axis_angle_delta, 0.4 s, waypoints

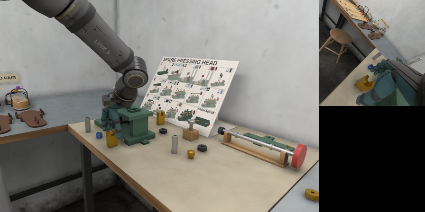R 455 205 872, 0 0 -100, -1 100 0, 68, tips 13 -1 104, 18 80 106, 3 80 105. Base. Camera 164 -355 1117, 63 73 -25, 76 -65 3

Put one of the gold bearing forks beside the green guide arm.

position: 0.0 0.0 -1.6; rotation: -0.15 -0.95 -0.27 0.1; gripper: 6.8; thumb: 0.0 0.0 0.0; index: 0.0 0.0 0.0; middle: 0.0 0.0 0.0
base: 0.0 0.0 0.0
